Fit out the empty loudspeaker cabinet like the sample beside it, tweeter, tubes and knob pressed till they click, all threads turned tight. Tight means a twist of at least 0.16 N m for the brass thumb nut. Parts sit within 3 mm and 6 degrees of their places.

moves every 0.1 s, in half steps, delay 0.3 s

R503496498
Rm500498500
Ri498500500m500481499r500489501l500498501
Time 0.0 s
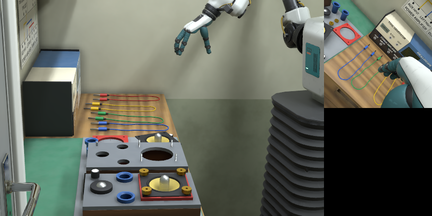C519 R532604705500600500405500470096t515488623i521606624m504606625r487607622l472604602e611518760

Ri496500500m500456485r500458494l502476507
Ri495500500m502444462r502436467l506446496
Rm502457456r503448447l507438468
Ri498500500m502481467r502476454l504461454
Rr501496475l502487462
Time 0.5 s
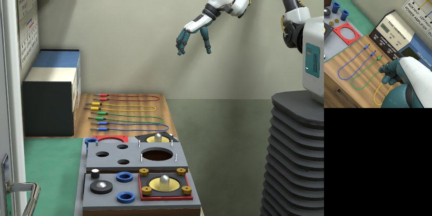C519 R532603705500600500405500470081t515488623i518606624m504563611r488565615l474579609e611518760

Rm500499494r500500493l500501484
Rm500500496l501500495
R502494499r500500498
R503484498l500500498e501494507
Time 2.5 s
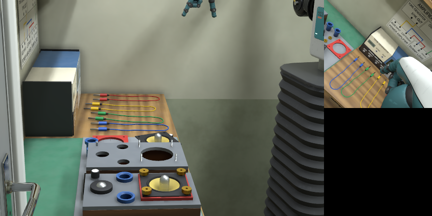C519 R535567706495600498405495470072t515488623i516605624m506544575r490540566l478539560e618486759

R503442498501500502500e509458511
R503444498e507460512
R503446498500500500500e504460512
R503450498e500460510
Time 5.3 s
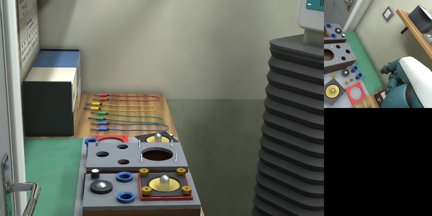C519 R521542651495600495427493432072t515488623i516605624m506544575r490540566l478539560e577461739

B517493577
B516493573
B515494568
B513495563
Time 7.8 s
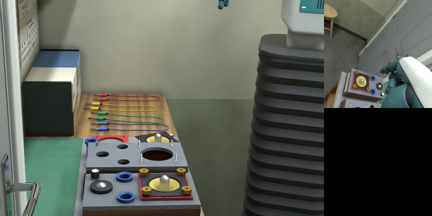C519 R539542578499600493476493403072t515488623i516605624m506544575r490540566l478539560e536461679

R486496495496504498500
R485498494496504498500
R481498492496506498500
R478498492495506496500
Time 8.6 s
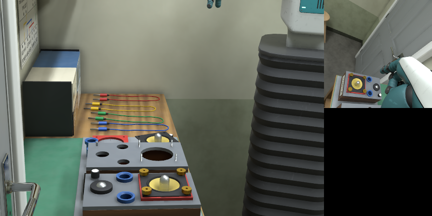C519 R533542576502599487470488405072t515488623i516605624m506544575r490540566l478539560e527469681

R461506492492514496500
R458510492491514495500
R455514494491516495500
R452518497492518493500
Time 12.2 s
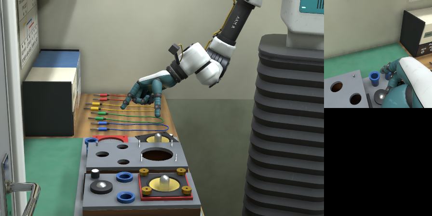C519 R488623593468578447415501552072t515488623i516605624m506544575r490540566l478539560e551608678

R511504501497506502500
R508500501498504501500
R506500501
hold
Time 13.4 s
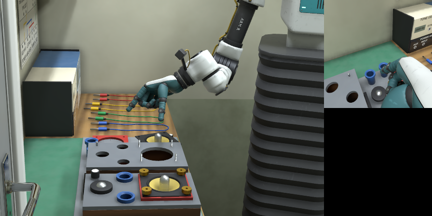C519 R491625594462576447419500558072t515488623i516605624m506544575r490540566l478539560e557611676

hold
R496496501t500508501i499493501
R476494506t500512501i499489501
R456500511498500501500t500514501i500488501
R437520516t500508502i500491502m500500499
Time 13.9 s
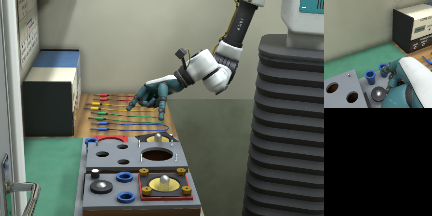C519 R490624594462576447419500558069t515489623i515604624m506544575r490540566l478539560e556610676

R431544518t500502500i500498500
R444570516500498500500t500512500i500488500r500500499
R466586509498498501500t501532497i502469497m500500497r500500497l501500498
R485594504t500498499i500501499m500499500r500500499l501500500
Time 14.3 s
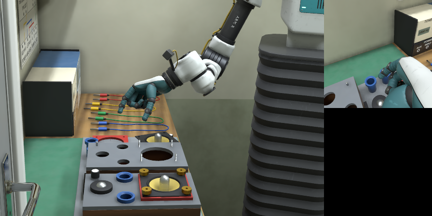C519 R480628596462576447419500558051t515502625i515592626m506544574r490540566l478539560e548607680

R496586501t500491500i500509500m500500501r500500501
R500566500t499483500l500500501
R503544500500498500500i500506500
R503518500
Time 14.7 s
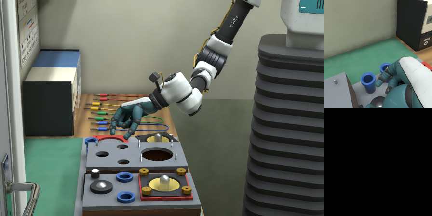C519 R472646598462575446418500558029t516516625i516578626m506543573r490540565l479539559e546606681

hold
R502496499
hold
R502500499
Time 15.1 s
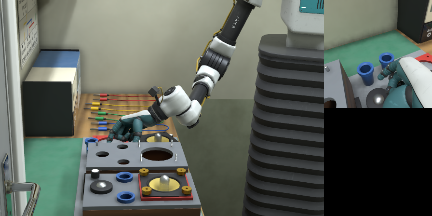C519 R472655598463575446418500557047t515504624i515589626m506544574r490540566l479539560e549608679

R503512500
R503524500
R503526500
R503522500
R503518500
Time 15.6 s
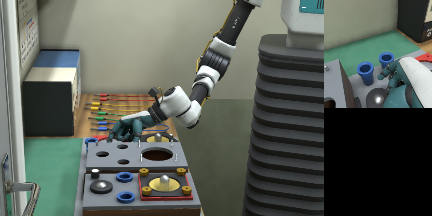C519 R472657598463575446418500557047t515504624i515589626m506544574r490540566l479539560e550608678

R501512502
hold
hold
Rt501502500i500499500
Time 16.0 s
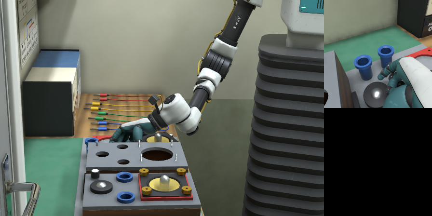C519 R472662598463575446418500557047t515504624i515589626m506544574r490540566l479539560e551609677

Rt501512500i500489500
Rt500512500
Rt500511500i500490500
Rt500509500i500506500
Rt500501500i500496500m500500499
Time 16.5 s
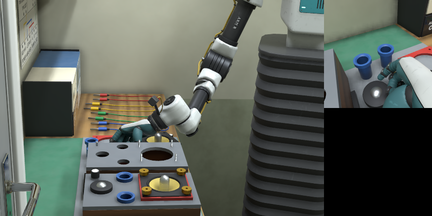C519 R472662598463575446418500557039t515510625i515584626m506544574r490540566l479539560e551609677

Rt501506499i501489499m500500497r500501498l500500498
Rt500509498i501481497r500500497l501500497
Rt501512498i501486498m500500497
Rt500517497i501486497m500500497r500500497l501501497
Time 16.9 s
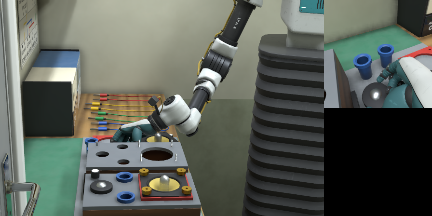C519 R472662598463575446418500557030t515518625i515583626m506544574r490540566l479539560e551609677

Ri501487498m500500497r500500497
Rm500500497l500500498
Ri501486498m500500497r500500497l500500498
hold
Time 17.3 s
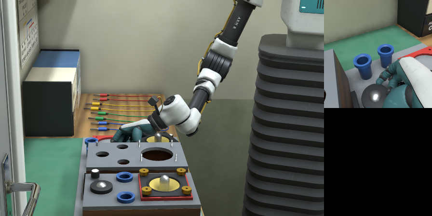C519 R472662598463575446418500557028t515517624i515577625m506544570r490540562l479539556e551609677

R502482499t500515498m501500497r500501497l500501498
R502460499
R502432496501496502500t501513498i502484497m500500497r500501498l500501498
R501410492501494502500m500501498r500501498
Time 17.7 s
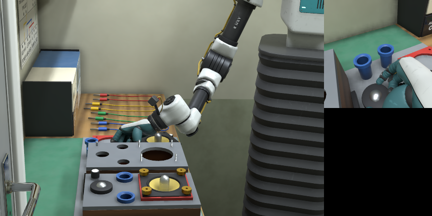C519 R472661598463575446418500557024t515520624i515574625m506544566r490540559l479540553e551609677

R497396482500494500500t503514497l500501499
R495396471500494500500t503516497r499501499l500501499
R489402450500492500500
R484416434500492500500
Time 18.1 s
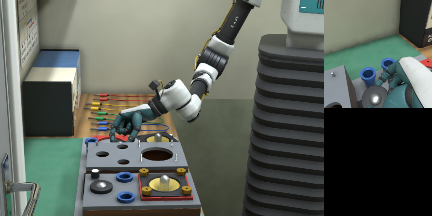C519 R472645597464575445416500554024t514519624i515572625m507545563r490541556l478541551e546606681

R480438415500492500500r500502500
R478464403500494500500
R479498405500494500500
R481524416500492503500
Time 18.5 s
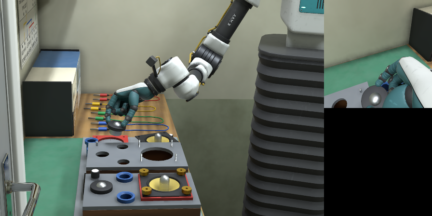C519 R469627583468575443413500549024t514519624i515572625m507545563r490542556l478542551e541604670

R489540443
R495542471498496501500
R499528493
R502510503
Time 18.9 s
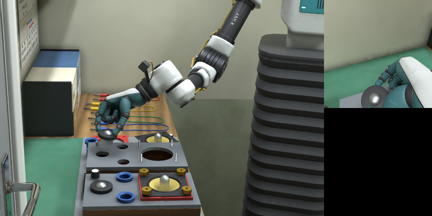C519 R465631565470575442411499545024t515519624i515572625m507545563r490543556l478542551e544601651

Rt504516497i501487498
hold
hold
Rt502513498i501489498
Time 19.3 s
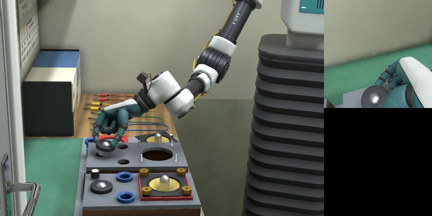C519 R464635564470575441410500545024t515519625i515572625m507545563r490543556l478542551e545601649

Rt501510498i501491498
R501496504t500507499i500494499
Rt500505499i500496499m500500501r500499501l501500501
Rm500499502l501499502
Rt501508499i501495499r500499502
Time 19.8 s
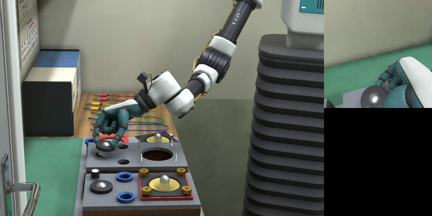C519 R465636564470575441410500545024t516519625i515573625m507545563r490543556l478542551e545601650

Rt501511498i501492499
R501494502500500497500t502515497i502487498r499500500
R495492506500500490500t502516497i502486497m500501499r500500499l500501499
R487490510499500486500i502485497r500501498
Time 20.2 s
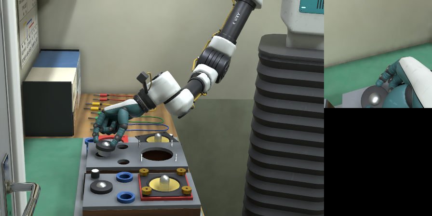C519 R464636565470575441410500545024t516519625i515573625m507544565r490542558l479541552e545601650

R487490510499500486500t500514497m500501498
R491492507500500487500l500500499
R495492504499500493500t500512498i501488498r500500499
R501494502
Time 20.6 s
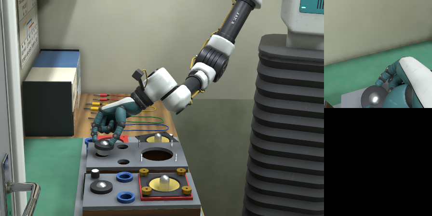C519 R463635566476577441411507545024t516520625i515572625m507545564r490543557l478542552e542600650

Rt501511498i501490498
Rt501509499i501492499
Rt501506499i501494499m500500501r500500501l501500501
R503502500502500499500i500495499m500499502r500499502l501499502
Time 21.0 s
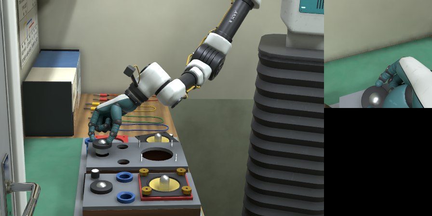C519 R461635566480578441411511545024t514519625i515572625m507545563r490543556l478542551e540599650

R503506500t501505499i500496499m500499504r500499503l501499503
R503508500m500499504r500499503
R502510503t501509499i501492499
R502510503t502513498i502487498m500500499r500500499
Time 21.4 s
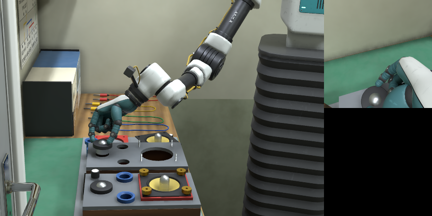C519 R462635566480578441411511545024t514519625i515572625m507545564r490542558l479541552e540599650

R503510500t502516497i502485497r500501498l500501498
R503510500t502514497i502486497m500500497r500501497
R504508502t501511498i501490498m500501497
R504504502t500494501i499509501m500500509r500498508l501498507
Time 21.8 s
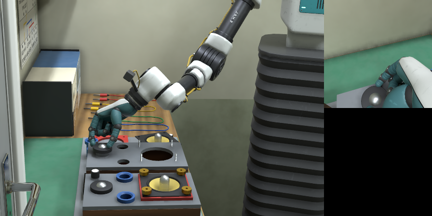C519 R461639566480578441411511545024t514519625i515572626m507544566r490542559l479541553e541599649

Rt499490502
Ri498513503
Ri499511502m499500502l500500502
R500502503i499510502m499500501
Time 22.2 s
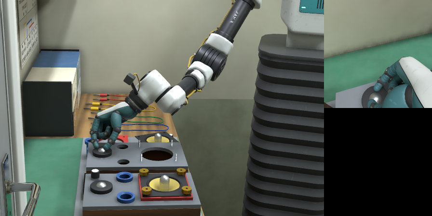C519 R462640566480578441411511545014t515525624i516565624m507543571r490541563l479539557e541599649

Ri498509501
hold
Ri500498499
Rt500498500i501497499
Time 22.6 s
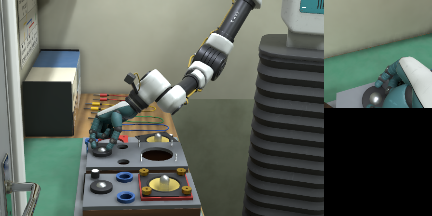C519 R462640566480578441411511545022t515522624i515574626m506544574r490541566l479539559e541599649

Rt500494500i501501499
Ri500503500
Rt500496500
Rt500501500i499500500
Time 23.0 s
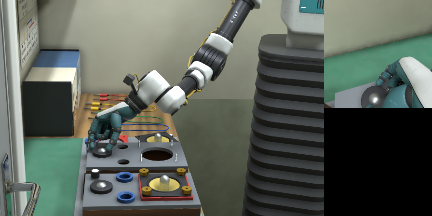C519 R462641566480578441411511545025t515520624i515575625m506544574r490541566l479539559e541599649

R504482502t500506500i500495500
R508462507
R517448525i500495500
R532446548501502502500t500504500i500496500m500500499
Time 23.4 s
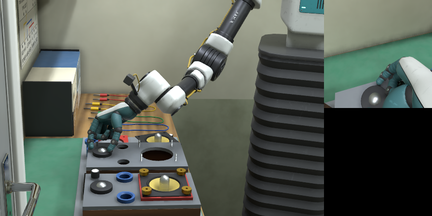C519 R462640566480578441411511545029t515517624i515577625m506544574r490541566l479539559e541599649

R545454569502504503500t500499500i500499500m501500500
R557466580t500505499i500494499m500500499r500500499
R560478585501502502500t500499500i499500500m500500501r500500501
R563488585501502502500i500501500
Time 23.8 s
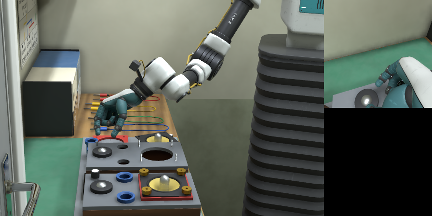C519 R466631573479579442412510546020t515523624i515572625m506544574r490541566l479539559e540601656

R562494583502504503500r500500501
R565500584
R565508584502502503500
R564514582502502503500
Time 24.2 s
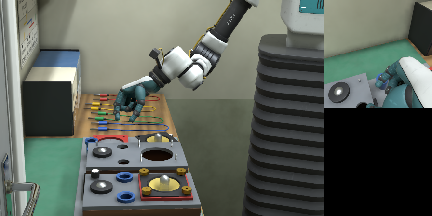C519 R478627591476579443412508548020t515523624i515572625m506543574r490540566l479539559e540603678

R561520579501504502500
R560526580503504500500
R555534581
R551540579502502503500
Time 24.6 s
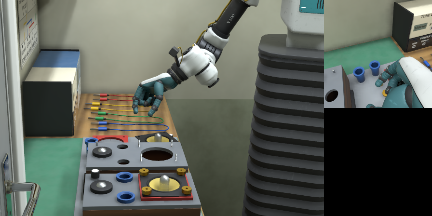C519 R491629609473579445413505550021t515522624i515572625m506544575r490540566l479539559e544602698

R546546579502504503500
R543548578
R538552579501502502500
R534556580502504503500
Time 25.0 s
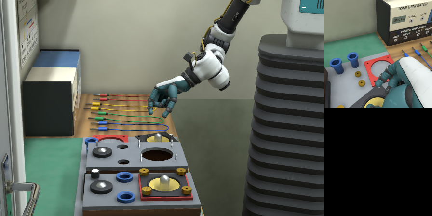C519 R503638629470579447415503552021t515522624i515572625m506544575r490540566l479539559e556597719

R530554575
R528554572501502502500
R520548555501502502500
R510538533
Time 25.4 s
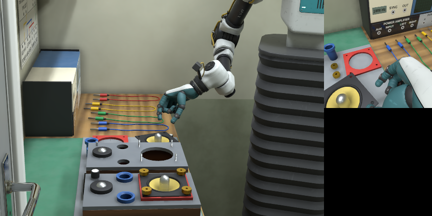C519 R510650647468579448416501554021t515522624i515572625m506544575r490540566l479539559e566591731

R505524514
hold
hold
hold
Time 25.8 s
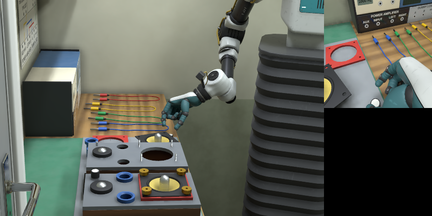C519 R512658655467579449416500555021t515522624i515572625m506544575r490540566l479539559e570589734

hold
R500498497
R501498494
R501498494
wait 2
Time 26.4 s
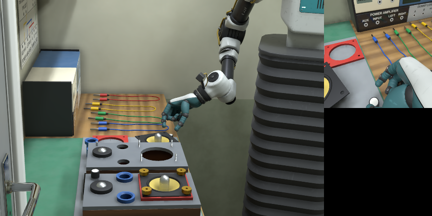C519 R512659655467579449416500555021t515522624i515572625m506544575r490540566l479539559e571589734

R503512498
R503526498503500500500
R503528498
R502524496
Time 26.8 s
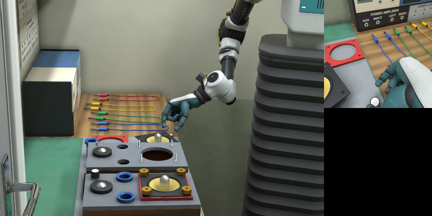C519 R512659655467579449416500555021t515522624i515572625m506544575r490540566l479539559e571590733

R500518497
R502514499
R502506499
hold
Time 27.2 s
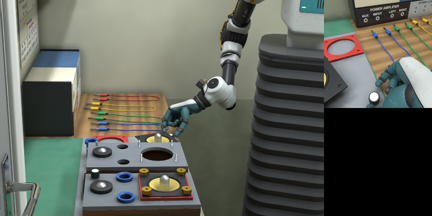C519 R512665655467580450416500555021t515522624i515572625m506544575r490540566l479539559e573592731

hold
Rt500512500i500489500
hold
Rt500512500i500488500
Rt500502499i500497499m500500499r500500499
